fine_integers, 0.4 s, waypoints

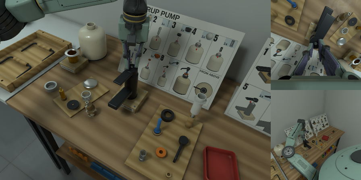R 786 -125 187, 0 0 -100, -55 84 0, 16. Camera 384 -428 589, 56 39 -73, 62 -78 5
78621,-12485,18745,8963,-30104,-10,1597

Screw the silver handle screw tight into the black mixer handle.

78215,-12274,18636,20154,-24095,-26,1600
